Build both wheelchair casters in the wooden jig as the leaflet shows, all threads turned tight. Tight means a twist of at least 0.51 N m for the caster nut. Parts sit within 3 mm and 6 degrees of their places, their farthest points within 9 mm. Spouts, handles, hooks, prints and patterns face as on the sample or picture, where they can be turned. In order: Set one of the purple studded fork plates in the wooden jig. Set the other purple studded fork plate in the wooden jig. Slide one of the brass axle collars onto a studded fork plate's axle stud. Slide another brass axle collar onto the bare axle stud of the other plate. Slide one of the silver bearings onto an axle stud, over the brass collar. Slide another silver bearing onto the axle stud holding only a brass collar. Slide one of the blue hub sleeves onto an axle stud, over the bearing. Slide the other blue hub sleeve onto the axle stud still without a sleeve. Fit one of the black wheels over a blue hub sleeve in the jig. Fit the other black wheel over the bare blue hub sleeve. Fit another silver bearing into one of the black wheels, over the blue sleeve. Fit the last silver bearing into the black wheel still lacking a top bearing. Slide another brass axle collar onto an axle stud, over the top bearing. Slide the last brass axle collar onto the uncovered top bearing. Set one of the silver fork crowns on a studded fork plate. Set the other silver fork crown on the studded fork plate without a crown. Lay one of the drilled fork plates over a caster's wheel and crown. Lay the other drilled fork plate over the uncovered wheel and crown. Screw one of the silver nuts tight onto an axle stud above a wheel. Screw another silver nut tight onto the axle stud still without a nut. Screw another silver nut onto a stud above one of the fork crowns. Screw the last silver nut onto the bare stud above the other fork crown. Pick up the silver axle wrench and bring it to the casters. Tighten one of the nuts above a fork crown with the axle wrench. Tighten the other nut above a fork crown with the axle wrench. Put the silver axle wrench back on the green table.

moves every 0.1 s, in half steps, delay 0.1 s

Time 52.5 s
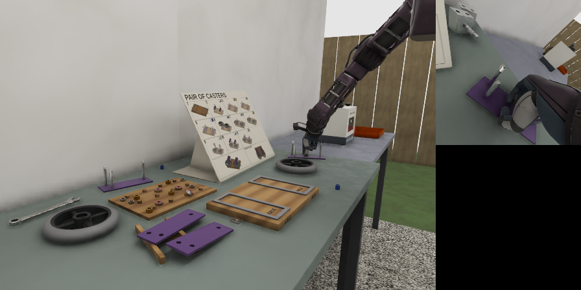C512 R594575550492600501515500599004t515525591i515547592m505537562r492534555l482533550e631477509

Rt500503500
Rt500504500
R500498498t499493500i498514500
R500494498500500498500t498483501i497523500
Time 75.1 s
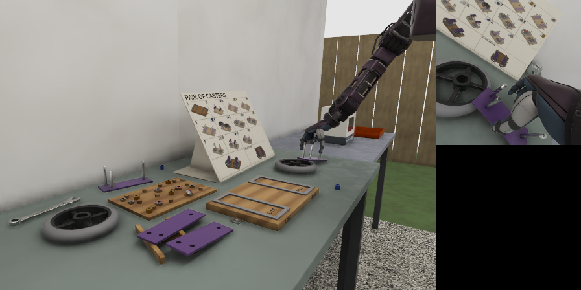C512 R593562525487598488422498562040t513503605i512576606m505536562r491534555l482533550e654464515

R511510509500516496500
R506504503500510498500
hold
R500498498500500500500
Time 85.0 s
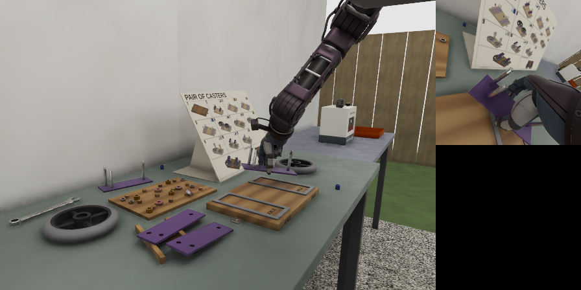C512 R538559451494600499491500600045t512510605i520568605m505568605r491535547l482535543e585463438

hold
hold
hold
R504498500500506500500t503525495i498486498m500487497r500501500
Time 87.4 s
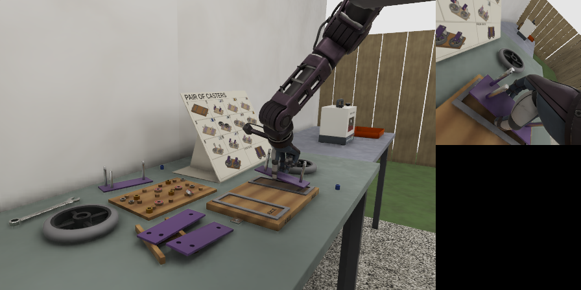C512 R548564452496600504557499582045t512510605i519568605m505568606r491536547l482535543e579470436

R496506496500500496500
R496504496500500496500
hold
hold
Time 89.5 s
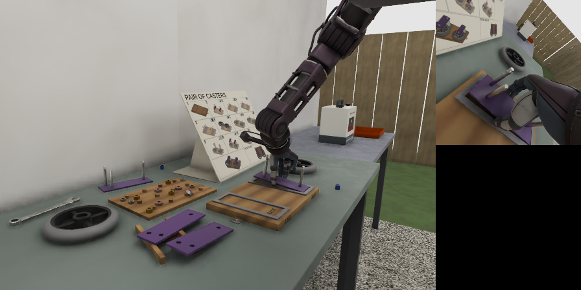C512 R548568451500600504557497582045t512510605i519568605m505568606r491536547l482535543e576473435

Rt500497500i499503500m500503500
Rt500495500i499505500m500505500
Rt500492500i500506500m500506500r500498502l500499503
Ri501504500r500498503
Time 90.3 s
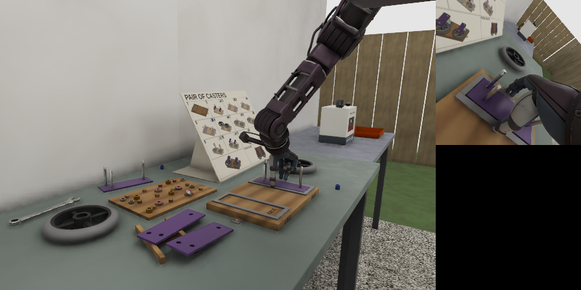C512 R548568451501600503557497582060t512502605i520575605m506575605r491534552l482533547e576473435

Ri500501500m500501500r500500502
hold
R500498498l501500501
Rr500500501l501500501
R500494498l500500501
R500490498l500500502
R500488498
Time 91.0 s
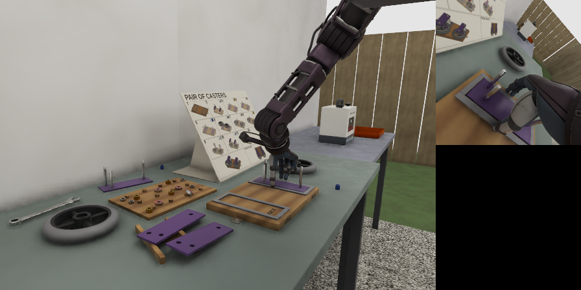C512 R548568451501600503557497582060t512503605i520576605m506576605r491534555l482533549e576473435

R500488498
R500490498
hold
hold
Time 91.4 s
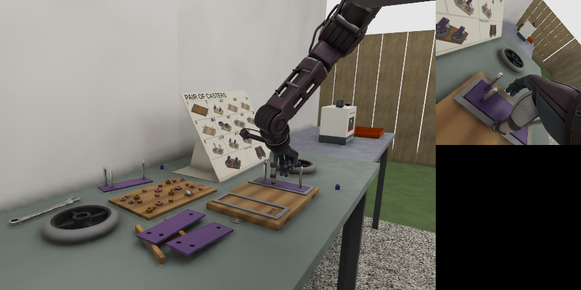C512 R548565451501600503557497582060t512503605i520576605m506576605r491534556l482533550e577471435

hold
R500492498
R500484498
R500468498
R500456498e513472511
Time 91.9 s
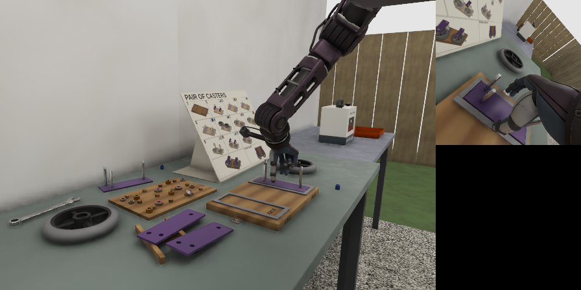C512 R548563451501600503557497582060t512503605i520576605m506576605r491534556l482533550e579470436

R498448496e509460515
R500446498e502452518
R500450498e497452516
R500460498e495458512
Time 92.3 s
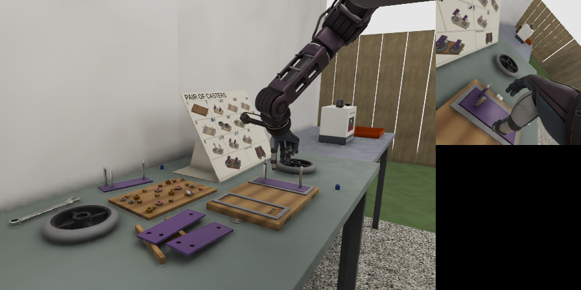C512 R548553451501600503557497582060t512503605i520576605m506576605r491534556l482533550e580460440

R500476498e497476506
hold
hold
hold
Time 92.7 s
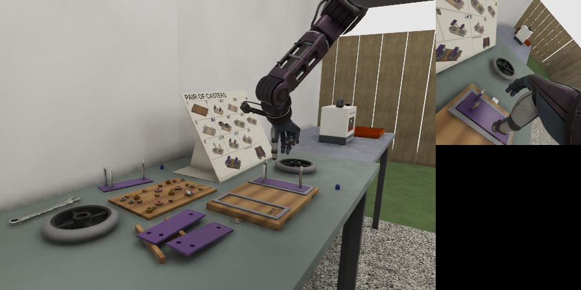C512 R548548451501600503557497582060t512503605i520576605m506576605r491534556l482533550e579457440

Rt500499500i499501500m500499500
Rt500497500i498504500m499490499
Rt500492500i495509500m498473486
Rt501489499i495511499m499463467
Rt501490498i495508498m501472462
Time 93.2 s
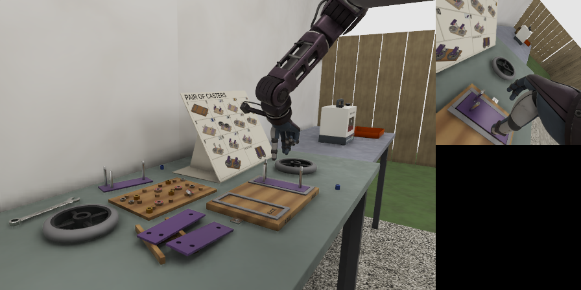C512 R548548451501600503557497582060t512498605i517583606m504557598r491534556l482533550e579457440

Rm501487472
Rt500497499
Rm500500495
Rm500500498
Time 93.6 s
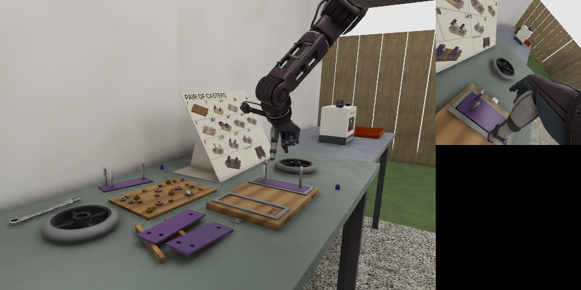C512 R548549451501600503557497582059t513490603i513585605m505537563r491534556l482533550e579457440

hold
Rt500502501i500501500
R500492504500498500500t500517501i500488500
R501484514500494500500t500517501
R505466534500486500500i500489500
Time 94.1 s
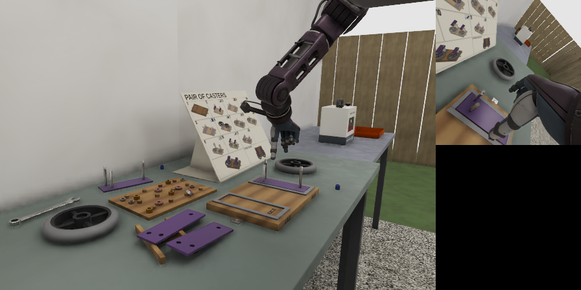C512 R548547453501600503556497583041t513502605i513576606m505537562r491534556l482533550e580456441

R509448551498480500500t500506500i499500500
R512434567498474500500t500513499i500486499m500500499r500500499l500500499
R515428573500470500500t500504500i500496500m501500500r500501500
R515426575500470500500m501500500r500501500
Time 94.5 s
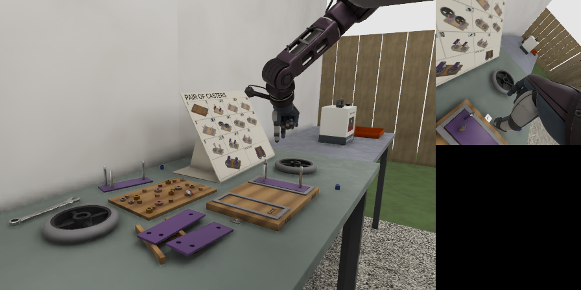C512 R550537464500600502543498590027t513512604i513567605m505537562r491534555l482533550e589450441

R513424575500470500500i500503500m500500501r500500501l501500500
R510432567500472500500
R509444555500476500500
R507462537500484500500
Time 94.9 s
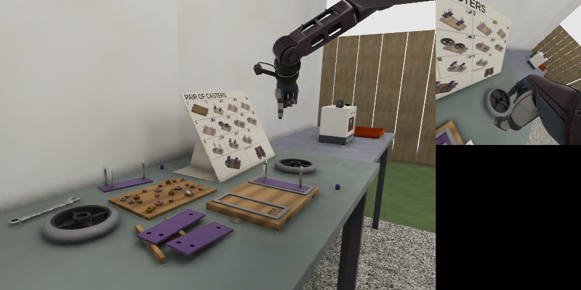C512 R553522478500600501523499597029t513511604i513568605m505537563r492534556l482533550e602444438

R503482516r500500499
hold
hold
hold
hold
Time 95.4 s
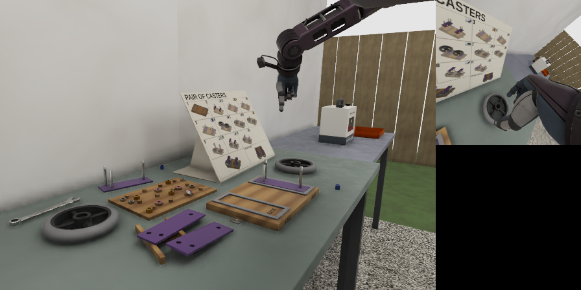C512 R553519482500600501519499598029t513511604i513568605m505537563r492534555l483533550e605442437

B500500503
B500500511
B500500523
B500499535
B500499545
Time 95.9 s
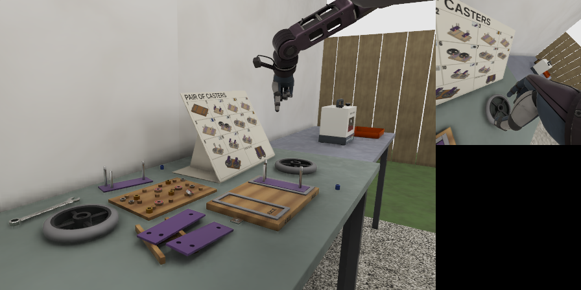C512 R546519481500600501514499599029t513511604i513568605m505537563r492534555l483533550e598443439

B500500554
B500500561
B500499568
B500499572
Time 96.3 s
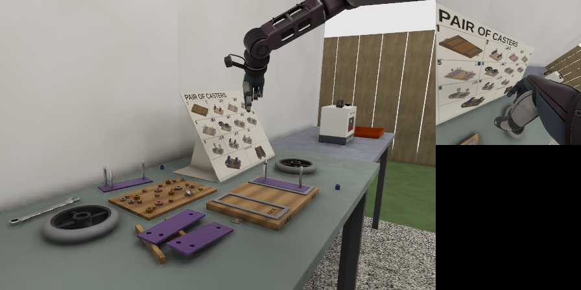C512 R519519476500600501497499600029t513511604i513568605m505537563r492534555l483533550e576443443

B500500575
B501500577
B501499576
B500499574
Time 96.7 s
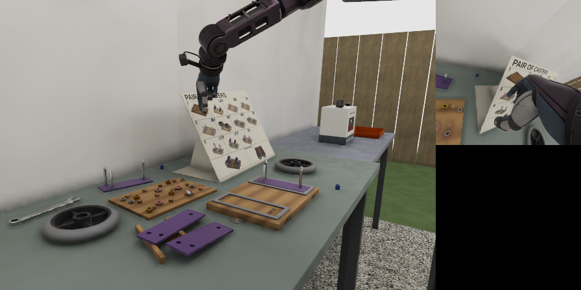C512 R489519463499600501477499597029t513511604i513568605m505537563r492534555l483533550e554443443

B500499570
B500500565
B500500558
B500500550
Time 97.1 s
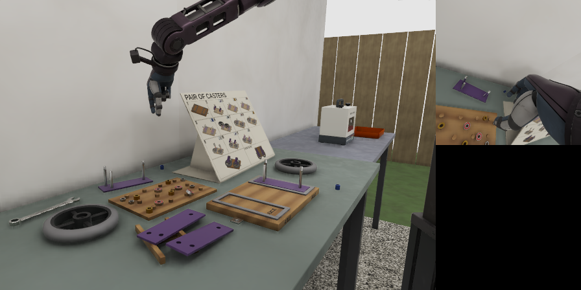C512 R460519444499600501456499590029t513511604i513568605m505537563r492534555l483533550e529443438

B500499539
B500500530
B500500518
B500500508
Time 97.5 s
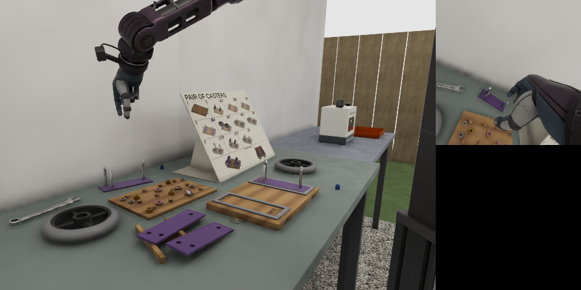C512 R445519428499600501444499583029t513511604i513568605m505537563r492534555l483533550e513443432

hold
hold
hold
R500506498e500506500
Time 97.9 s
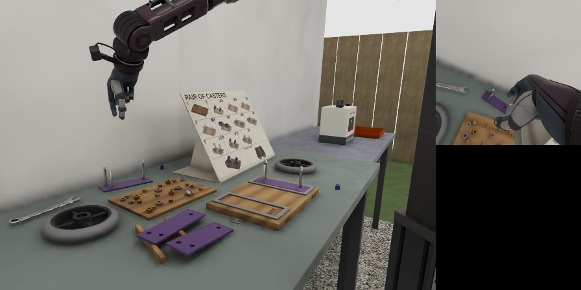C512 R444519428499600501444499583029t513511604i513568605m505537563r492534555l483533550e513443432

R500518498e500518500
R502530498e500532500
R502540498e500540500
R500550498e496546498
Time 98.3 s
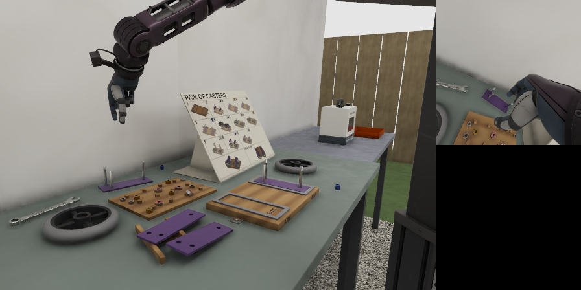C512 R444523428499600501444499583029t513511604i513568605m505537563r492534555l483533550e513446432

R500552498e496548498
R500548498e500548500
R502546496e500548500
R502546498e500548500
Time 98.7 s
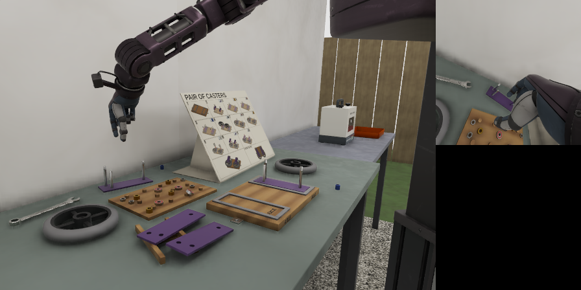C512 R444533428499600501444499583029t513511604i513568605m505537563r492534555l483533550e512456431

R502546498e500546500
R500544498e500546500
R502544498e500546500
R502542498e502546500
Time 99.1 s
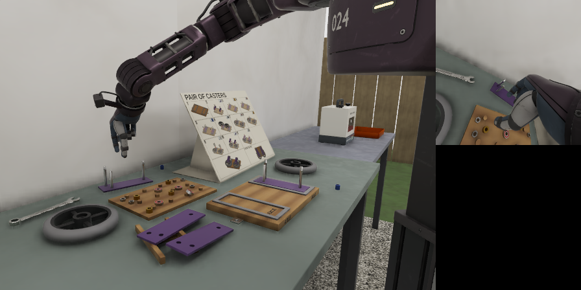C512 R444543428499600501444499583029t513511604i513568605m505537563r492534555l483533550e512465431

R502540498e500544500
R500538498e500540500
R500538498e500540500
R500536498e502540500
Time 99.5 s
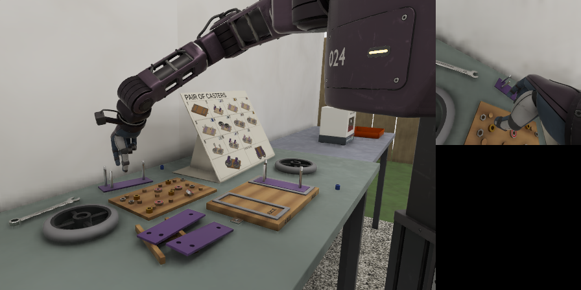C512 R444552427499600501444499583029t513511604i513568605m505537563r492534555l483533550e512474431

R502528498e504536502
R502516498e504526504
hold
hold
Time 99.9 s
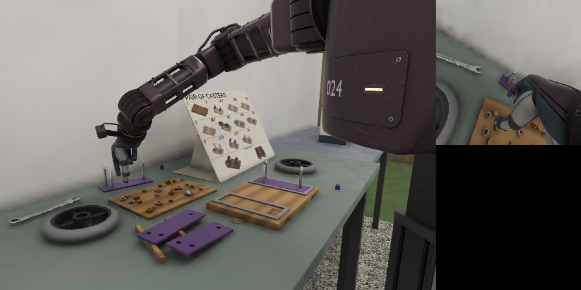C512 R444558427499600501444499583029t513511604i513568605m505537563r492534555l483533550e513482432

hold
hold
hold
R496492504500498500500
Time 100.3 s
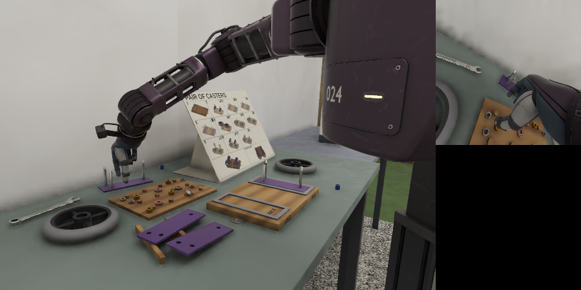C512 R444558427499600501444499583029t513511604i513568605m505537563r492534555l483533550e513482432

R491482513500494500500
R480474528500486500500
R470470541500480500500
R461472554500474500500
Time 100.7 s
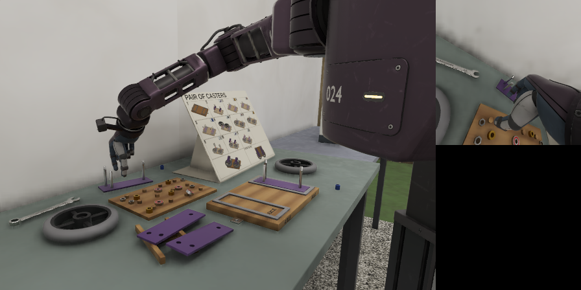C512 R441554432499600501438499579029t513511604i513568605m505537563r492534555l483533550e514481432

R454480564500468498500
R450494569500466498500
R450504567500468500500
R459510556500472502500
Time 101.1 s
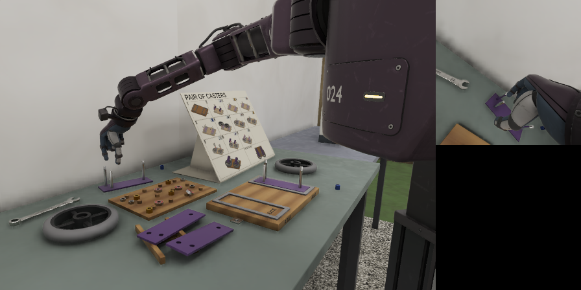C512 R432552445501600500423501563029t513511604i513568605m505537563r492534555l483533550e513481432

R468512545500478502500
R482508526502486502500
hold
R500498498
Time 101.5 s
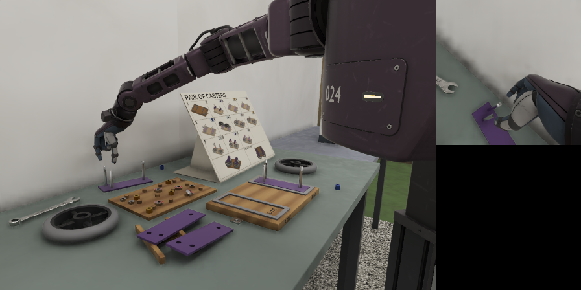C512 R426554453500600500415500552029t513511604i513568605m505537563r492534555l483533550e507482429

hold
hold
R502502496
R502508496
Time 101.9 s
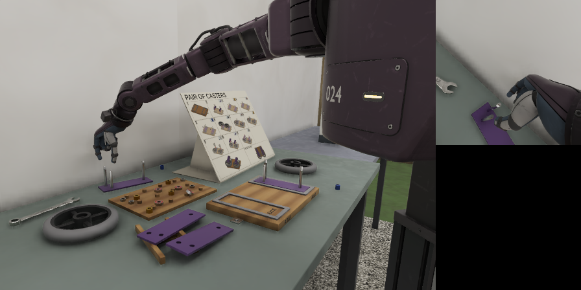C512 R425554453500600500415500552029t513511604i513568605m505537563r492534555l483533550e506482429

R502514496500500498500
R503518494
R504522496
R502522496
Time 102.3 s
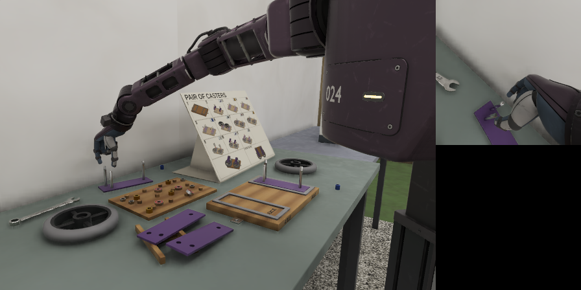C512 R426558453501600500415501552029t513511604i513568605m505537563r492534555l483533550e505484428

R502522496
R502522496
R502518498
R502514498
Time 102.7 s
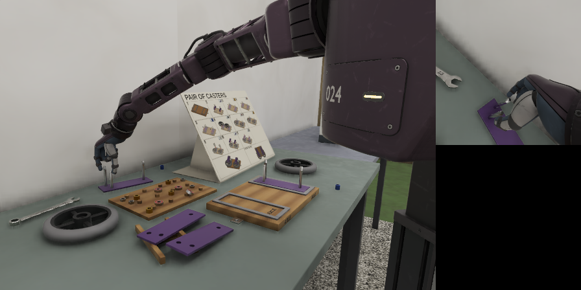C512 R426562453501600500415501552029t513511604i513568605m505537563r492534555l483533550e503485427

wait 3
R502498498
hold
hold
R502498496
hold
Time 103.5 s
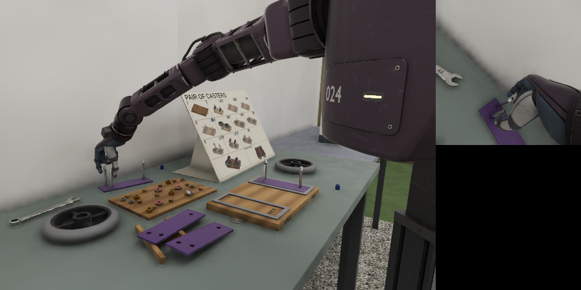C512 R426563453501600500415500552029t513511604i513568605m505537563r492534555l483533550e503486426

hold
hold
R504498500t500505500i500495500
hold
Rt500505500i500495500
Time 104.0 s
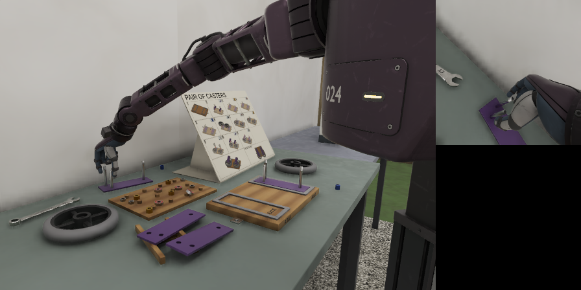C512 R426563453501600500415500552026t513512604i513566605m505537563r492534555l483533550e503486426

Rt500504500i500495500
Rt500504500i500495500
Ri500495500
Rt500498500i500495500
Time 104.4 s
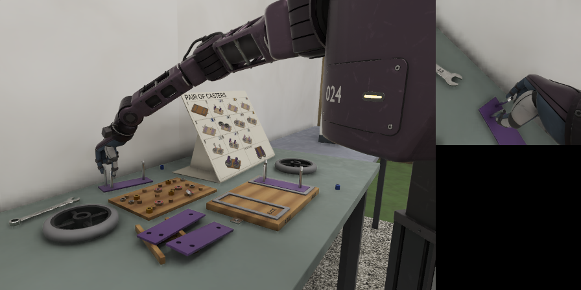C512 R426563453501600500415500552020t513516604i513561605m505537563r492534555l483533550e503486426

Rt500503499i500496499m500500499
Rt500510498i501491498m500500497r500500498l500500499
R502498498t501517496i502487496l500500498
R502496498500500502500t501516497m500500497r500500497
R504492498498498504500t501514497i501488497m500500497l501500498
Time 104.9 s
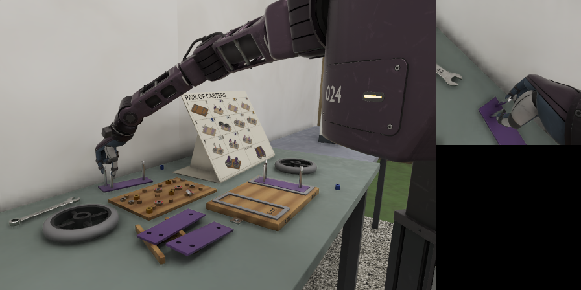C512 R426563453500600500415500552017t513518604i513558605m505537560r492534553l482533548e503486427

R506488497495498507500t500509499i500493499r500500498l501500498
R505486491493496509500t500507499i500494499m500500497r500500498
R503484484493492509500r500500498l500500498
R497486472495488507500t501508499i501491498m500500497r500500498
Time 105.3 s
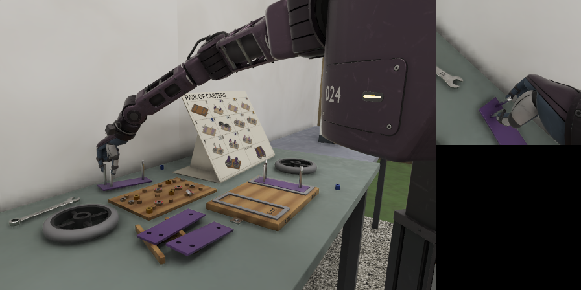C512 R426561452495600496413498550018t512518604i512559605m505537556r492534551l483533546e506485428

R490490461496486504500t501510498i501490497r500500498l500500498
R484494455498488502500t502511498i502488497m500500498r500501498e488494495
R478494454500490500500t502513497i502487497m500501498l500501499
R474496454500492500500t501515497i502486497l500501499
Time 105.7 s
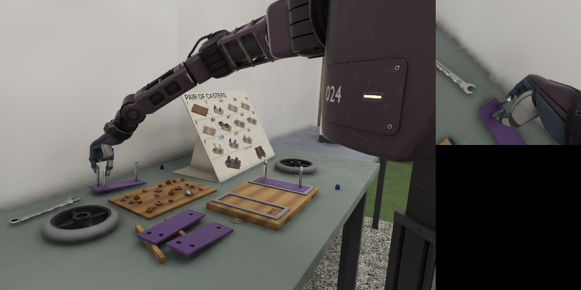C512 R423561445494600494410497543017t513518604i512559605m505537554r492534549l482533544e506485428

R472498454500494500500r500501499
R474498460i502486496l500501499
R477498464500498500500r500501499
R483500471502498498500t502515496
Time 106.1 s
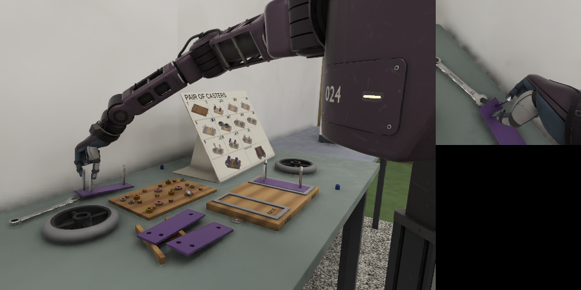C512 R417561437494600493408497539017t512518604i512559605m505538553r492535548l482534543e501485425

R490502481504498498500
R495500488504500498500
R497500492504500498500
R499500494
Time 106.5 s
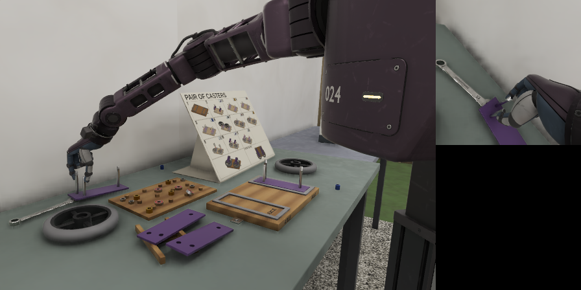C512 R415562433496600496408498539017t513518604i512559605m505538553r492535548l482535543e497485423

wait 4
Rt501511498i502489498
Rt500504499i500496499
Rt500499500i500501500
R502498498t500497500i500503500
Rt500495500i500505500
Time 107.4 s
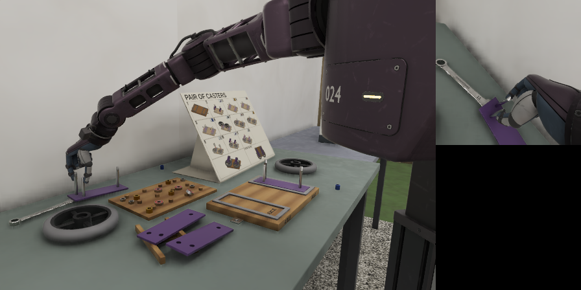C512 R415562433497600496408498538019t513517604i512560605m505538553r492535548l482535543e497486423

Rt500484500i500517500m500499504r500498502l500500502
Rt500486500i500514500m500499506r500499505l500499503
Rt500491500m500499506r500499505l500498505
Rm500500505l500499503
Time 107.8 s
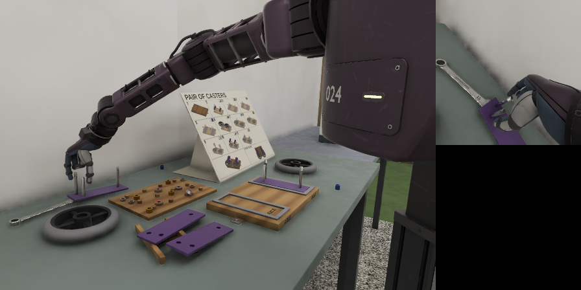C512 R415562433496600496408498538040t513503605i512575606m505537557r492534551l482534545e497486423

Rm500500504r500499502l500500503
Rr500500502l500500501
Rl500500501
Rr500500502l501499502
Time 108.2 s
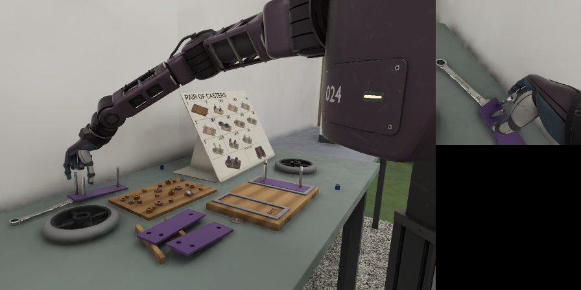C512 R415562433496600496408498538041t513503605i512576605m505537562r492534554l482533548e497486423

R504500500500504498500
R508502503500508498500
R513506509500514500500
R517508515500518500500
R520510518500522498500
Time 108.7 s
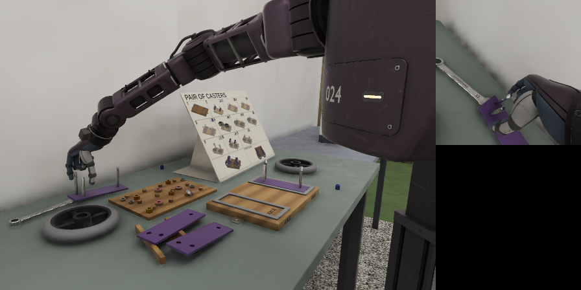C512 R416563434497600496410499543041t513503605i512576605m505537562r492533556l482532550e497486423

R522512518500526498500
R522514518498526498500
R522512518498526498500
R520510516500522498500
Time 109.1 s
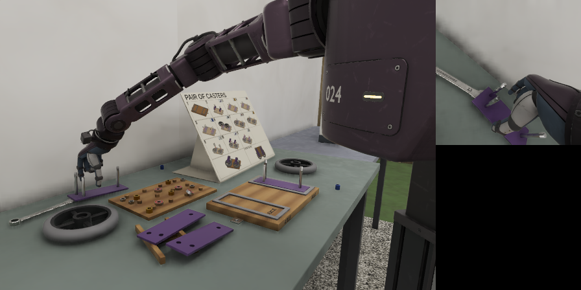C512 R420565438497600495419501558041t513503605i512576605m505537562r492533556l482532550e498487424

R515508513500516500500
R509504505500510500500
hold
R502498498
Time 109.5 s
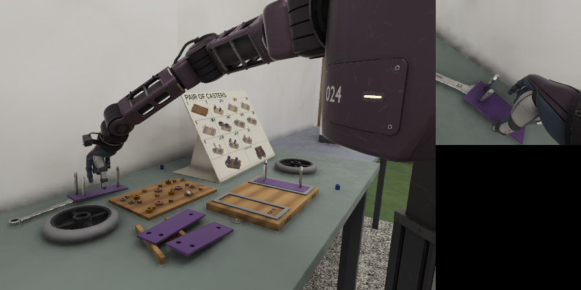C512 R423567441497600495427501568041t513503605i512576605m505537562r492533556l482532550e499487424

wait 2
Ri500501500m500500501
Rt500497500i502504500m499501510
Rt500492500i505509500m499511529
Rt500489499i505509500m499537540
